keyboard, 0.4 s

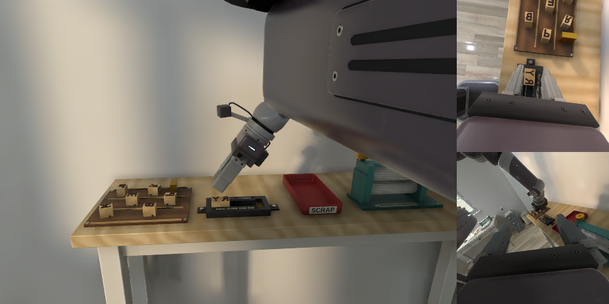R 390 74 472, -95 7 31, 32 33 89, 94. L -20 249 593, -60 80 -4, -1 4 100, 38. Base. Camera 1119, 0 29 96, 100 1 0

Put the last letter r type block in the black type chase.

L> a26 r12 w14 k4 e13 l8
